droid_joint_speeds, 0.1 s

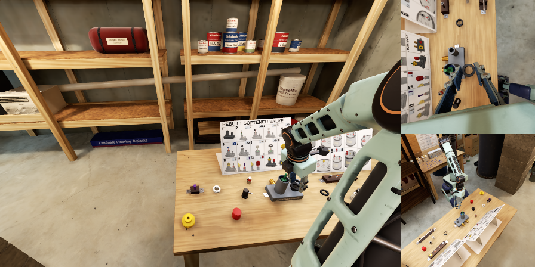R joints 60 17 35 121 -45 39 -96, 398 -294 174, 9 -37 -92, -97 -23 0, 36. Torso joints 301. Base. Camera 8 128 696, 83 -7 -56, -8 -100 0

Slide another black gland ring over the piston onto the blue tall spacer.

[-0.04, 0.32, 0.26, -0.48, -0.12, 0.27, -0.15, 0.99, 0.002, 0.000, 0.000, 0.00]
